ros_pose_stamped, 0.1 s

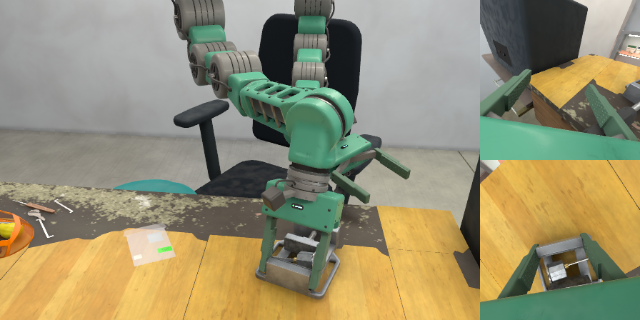R 659 -571 23, 12 -34 -93, -94 -34 0, 72. L 625 -261 53, 98 -13 -14, -15 -97 -17, 103. Base. Camera 1013 -986 496, -67 59 -45, 66 75 0
right_pose: {position: {x: 0.6586, y: -0.5707, z: 0.0230}, orientation: {x: 0.804, y: -0.565, z: 0.152, w: 0.106}}
right_gripper: {position: 0.0717}
left_pose: {position: {x: 0.6255, y: -0.2613, z: 0.0529}, orientation: {x: -0.746, y: 0.115, z: -0.655, w: 0.016}}
left_gripper: {position: 0.1032}
base: {forward: 0.0000, left: 0.0000, turn_left: 0.000}

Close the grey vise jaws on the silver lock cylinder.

right_pose: {position: {x: 0.6499, y: -0.5677, z: -0.0018}, orientation: {x: 0.800, y: -0.574, z: 0.141, w: 0.102}}
right_gripper: {position: 0.0613}
left_pose: {position: {x: 0.5679, y: -0.2810, z: 0.0580}, orientation: {x: -0.748, y: 0.123, z: -0.652, w: 0.020}}
left_gripper: {position: 0.1040}
base: {forward: 0.0001, left: 0.0000, turn_left: 0.000}
